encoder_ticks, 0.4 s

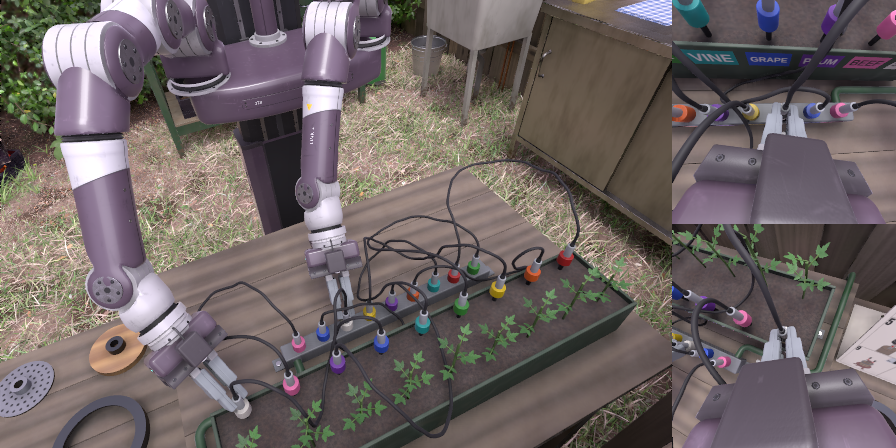R joints 25 69 7 74 87 34 -133, 628 -318 135, 59 33 -73, 50 -86 1, 11. L joints -39 50 67 33 -114 21 137, 532 -97 69, 66 -12 -74, -18 -98 -1, 11. Torso joints 870. Base. Camera 920 -247 706, -66 25 -70, 42 91 -6
2333,2835,2124,2885,3038,2432,535,11,1607,2617,2806,2428,747,2284,3609,11,870,0,0,2048

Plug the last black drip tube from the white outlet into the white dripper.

2333,2836,2125,2884,3039,2432,532,22,1607,2620,2806,2426,746,2284,3610,22,870,0,0,2048
